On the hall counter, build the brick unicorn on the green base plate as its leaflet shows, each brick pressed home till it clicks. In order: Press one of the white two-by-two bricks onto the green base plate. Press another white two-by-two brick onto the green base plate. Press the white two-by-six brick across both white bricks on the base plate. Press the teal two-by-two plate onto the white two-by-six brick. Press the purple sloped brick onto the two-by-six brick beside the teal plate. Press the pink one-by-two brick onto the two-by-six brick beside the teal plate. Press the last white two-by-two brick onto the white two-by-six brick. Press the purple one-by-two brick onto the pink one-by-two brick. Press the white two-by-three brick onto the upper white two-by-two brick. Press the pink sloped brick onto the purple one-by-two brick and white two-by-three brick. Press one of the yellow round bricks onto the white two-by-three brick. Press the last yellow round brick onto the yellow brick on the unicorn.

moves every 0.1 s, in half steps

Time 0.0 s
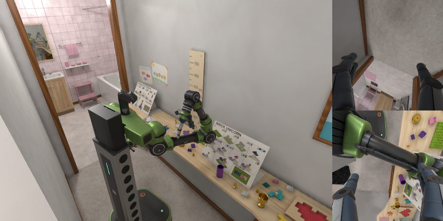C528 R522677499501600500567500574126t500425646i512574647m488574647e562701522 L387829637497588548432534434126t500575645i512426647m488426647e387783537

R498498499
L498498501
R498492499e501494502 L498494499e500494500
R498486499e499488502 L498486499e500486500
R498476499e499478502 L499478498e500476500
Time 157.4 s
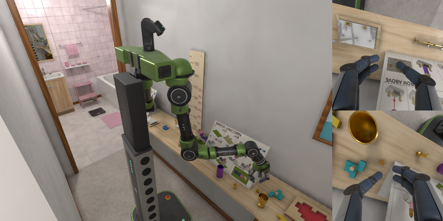C528 R627736446500600502408499539021t500480645i512519647m488519647e525687465 L432719698500600500430500572037t500528646i512473647m488473646e453680601

R530556480
R509538494
hold
hold
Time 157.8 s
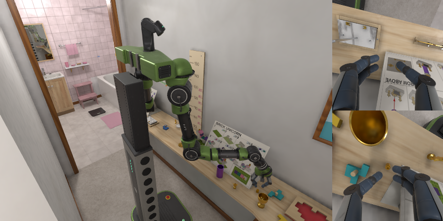C528 R630742444500600500408500539021t500480645i512519647m488519647e528686465 L432719698500600500430500572037t500528646i512473647m488473646e453680601

R500500500
hold
hold
hold
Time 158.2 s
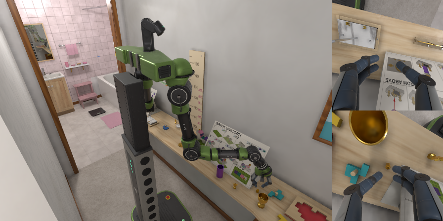C528 R630742444500600500408500539021t500480645i512519647m488519647e528686465 L432719698500600500430500572037t500528646i512473647m488473646e453680601

R499520498
R501540498
R501556498
R501554498
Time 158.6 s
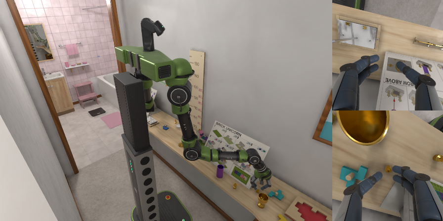C528 R630749444500600500408500539021t500480645i512519647m488519647e528686465 L432719698500600500430500572037t500528646i512473647m488473646e453680601

R499542498500502500500
R499526498
hold
Rm500501500
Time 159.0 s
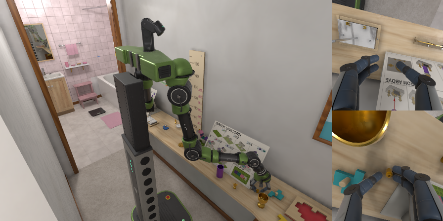C528 R630753444500600500408500540021t500480645i512519647m488518647e529686465 L432719698500600500430500572037t500528646i512473647m488473646e453680601

hold
Rt500504500i500496500m500496500
Ri500495500m500495500
Rt500504500i500495500
Rt500504500i500495500m500495500
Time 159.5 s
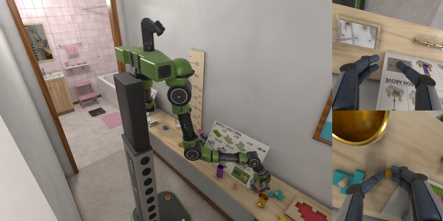C528 R630753444500600500408500540013t500484645i512514647m488514647e529686465 L432719698500600500430500572037t500528646i512473647m488473646e453680601

Rt500504500i500495500m500495500
Rt500504500i500495500m500495500
Rt500499500i500494500m500495500
Rt500503499i500497499m500498499
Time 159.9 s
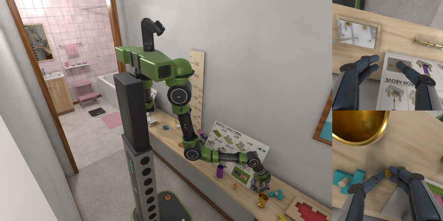C528 R630753444500600500408500540008t500485646i512510647m488510647e529686465 L432719698500600500430500572037t500528646i512473647m488473646e453680601

Rt500509496i500494497m500495497
Rt500515494i500492496m500492496
Rt500514494i500491495m500491496
Ri500490496m500490496
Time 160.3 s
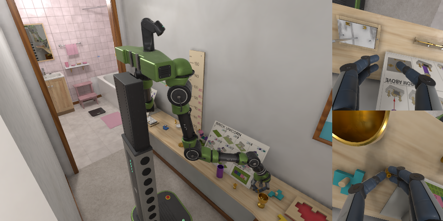C528 R630753444500600500408500540004t500489644i512509646m488510646e529686465 L432719698500600500430500572037t500528646i512473647m488473646e453680601

Ri500490496
hold
hold
R499478498
